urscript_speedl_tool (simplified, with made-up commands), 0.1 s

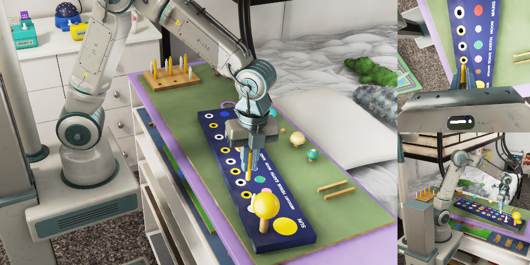R 113 624 794, -1 100 0, 97 1 23, 11. Base. Camera 754, -1 56 83, 100 1 0

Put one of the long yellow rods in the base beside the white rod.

speedl(in_tool([-0.001, 0.001, 0.065, 0.00, 0.00, 0.00]), a=5)
rq_move(255)
set_base([0.000, 0.000, 0.00])
